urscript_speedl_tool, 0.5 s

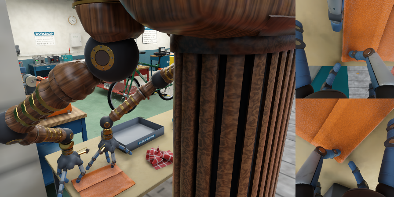R -260 765 1103, 0 100 0, -52 0 85, 43, tips 0 -31 179, 146 0 157, 0 32 179, -146 0 157. L -450 767 947, 0 100 0, 100 0 -6, 44, tips 0 31 179, 145 0 158, 0 -33 179, -146 0 157. Base. Camera 789, -1 29 96, 100 3 0

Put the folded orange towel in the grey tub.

speedl(in_tool([0.000, -0.012, 0.000, 0.00, 0.00, 0.00]), a=5) # right
rq_move(223) # right
set_thumb([0.000, 0.015, 0.000]) # right
set_index([0.000, 0.000, 0.000]) # right
set_middle([0.000, -0.016, 0.000]) # right
set_ring([0.000, 0.000, 0.000]) # right
speedl(in_tool([0.000, 0.014, 0.000, 0.00, 0.00, 0.00]), a=5) # left
rq_move(219) # left
set_thumb([0.000, -0.011, -0.001]) # left
set_index([0.000, 0.000, 0.000]) # left
set_middle([0.000, 0.013, 0.000]) # left
set_ring([0.000, 0.000, 0.000]) # left
set_base([0.000, 0.000, 0.000])
